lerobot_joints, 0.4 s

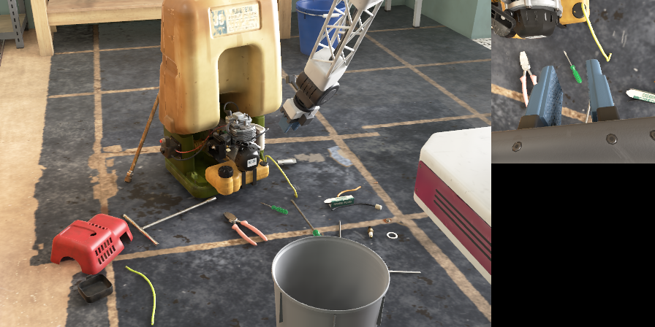R joints -2 57 60 27 -116 -17 -79, 1081 85 284, 46 28 -84, 39 -92 -8, 27. Camera -475 586 1047, 85 -20 -48, -23 -97 0
{"j1.pos": -1.9, "j2.pos": 56.6, "j3.pos": 60.1, "j4.pos": 26.6, "j5.pos": -115.6, "j6.pos": -16.8, "j7.pos": -79.3, "grip.pos": 29}

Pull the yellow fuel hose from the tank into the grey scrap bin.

{"j1.pos": 0.3, "j2.pos": 67.6, "j3.pos": 63.5, "j4.pos": 6.8, "j5.pos": -96.4, "j6.pos": -26.1, "j7.pos": -105.3, "grip.pos": 29}
